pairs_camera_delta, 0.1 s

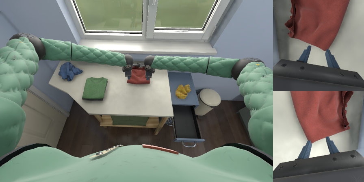R 95 -128 995, 1 33 94, 6 -94 33, 49. L -62 -135 1001, 0 33 94, -1 94 -33, 49. Base. Head 0 57. Camera 1633, 0 -53 -85

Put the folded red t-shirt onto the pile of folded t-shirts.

R: position x=-1 y=+25 z=+6 rotation rx=-1.3 ry=+0.1 rz=+0.7 | L: position x=-1 y=+24 z=+6 rotation rx=-1.2 ry=-0.1 rz=-0.6 | base forward=+0 left=+0 turn_left=+0.0 | head pan=+0.1 tilt=+0.0
